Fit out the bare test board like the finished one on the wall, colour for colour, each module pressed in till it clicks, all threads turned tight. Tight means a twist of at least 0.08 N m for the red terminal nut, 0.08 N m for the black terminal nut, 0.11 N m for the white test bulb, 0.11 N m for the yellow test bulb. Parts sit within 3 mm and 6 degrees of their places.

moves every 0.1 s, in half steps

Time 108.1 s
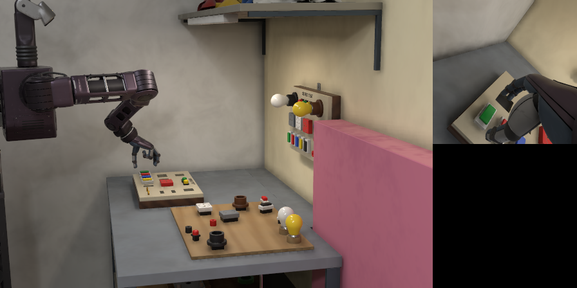C511 R436622799503600508594494535062t513503605i520577606m505576605r492534551l482533546e442545739

R541480416511490488500e533472415
R546494407505500491500r500500502l501500501e530486409
R547500403503506492500l501500501e524494408
R548500405503508490500r500500502l501500501e518496409
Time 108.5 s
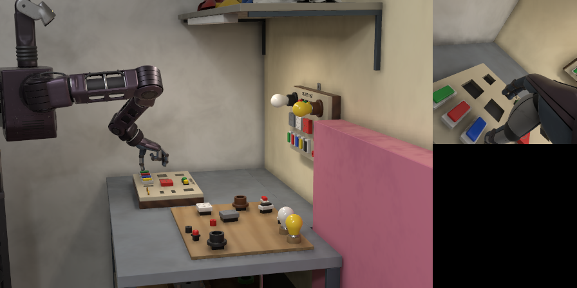C511 R446620779510599513593486535064t513501605i520578606m505577605r492533553l482533548e449541721

R550500404503506490500r500500502l500500502e511496406
R549500402503506490500e505494404
R547502403503508492500e499506391
R548502405503508492500e490528368
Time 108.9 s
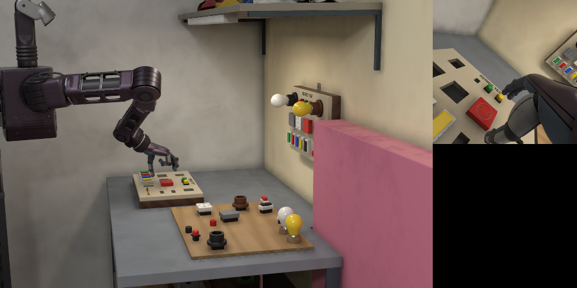C511 R456620759517597515593479530064t513501604i520578606m505577605r492533555l482533550e450541700

R548500405503508490500e476544356
R547500403503508490500
R545500403501510492500
R543500403501512492500
